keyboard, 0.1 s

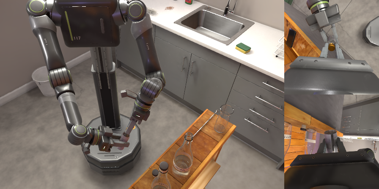R -71 869 580, 87 47 16, -28 20 94, 32. L -54 807 599, -43 85 -30, 9 37 92, 22. Camera 937, 0 71 71, 100 0 0

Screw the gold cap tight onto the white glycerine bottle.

R> x32 L> d1 w1 k1 e2 l1 x20
